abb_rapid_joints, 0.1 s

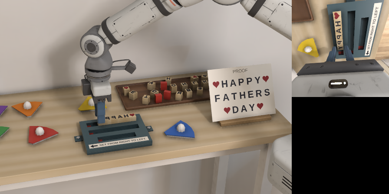R joints -44 56 71 0 52 147, 542 468 44, 1 0 -100, -97 22 -1, 28. Torso joints 497. Base. Camera -492 886 743, 76 -41 -50, -47 -88 1
MoveAbsJ [-44.3,55.9,71.3,-0.3,52.5,147.3], vmax, fine, tool0;
g_MoveTo 27.7;
Set_torso [497.5];
Set_base [0.0,0.0,0.0];

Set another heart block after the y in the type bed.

MoveAbsJ [-43.4,52.8,72.7,-0.3,54.1,143.4], vmax, fine, tool0;
g_MoveTo 24.7;
Set_base [-0.2,0.0,0.0];
